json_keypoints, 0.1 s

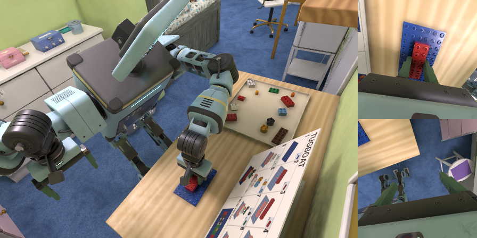R 301 -379 224, 0 0 -100, 0 -100 0, 110. L 494 -94 29, 0 -1 -100, -99 -11 0, 31. Base. Camera 743 -357 718, -52 47 -71, 75 66 -11
{"right": {"points": [301.1, -378.6, 343.9, 301.1, -313.6, 223.9, 301.2, -443.6, 223.8]}, "left": {"points": [494.0, -92.8, 149.3, 468.8, -96.6, 29.4, 519.1, -91.2, 29.3]}, "base": [0.0, 0.0, 0.000]}

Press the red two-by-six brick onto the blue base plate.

{"left": {"points": [494.0, -93.0, 140.3, 484.0, -95.0, 20.3, 503.9, -92.9, 20.3]}, "base": [-0.2, 0.1, 0.000]}
